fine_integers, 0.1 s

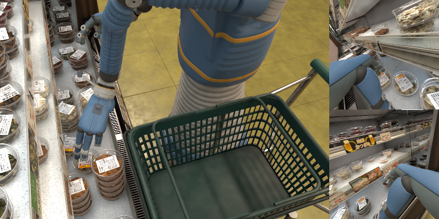R 568 -211 241, 61 43 -67, 61 -79 5, 128, tips 27 -2 198, 42 152 200, 11 152 200, -19 65 106. L 708 220 87, 23 -6 -97, -47 -88 -5, 143, tips 27 10 197, 41 -160 200, 10 -158 200, -18 -65 106. Camera 662 1058 1161, -22 -62 -75, -94 34 0
56795,-21111,24127,-25268,-9001,-11577,12824,2658,-234,19817,4161,15167,20007,1084,15192,19951,-1854,6457,10637,70837,22024,8694,30197,-7571,3827,14293,2670,1018,19748,4141,-15977,19963,1047,-15754,19960,-1841,-6480,10649

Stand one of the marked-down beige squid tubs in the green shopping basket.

56816,-21128,24093,-25270,-8994,-11574,12916,2678,-270,19814,4176,15265,20005,1083,15218,19951,-1852,6457,10651,72622,26290,8860,30524,-7424,3884,14346,2669,1012,19750,4144,-15979,19961,1135,-15918,19955,-1843,-6481,10638
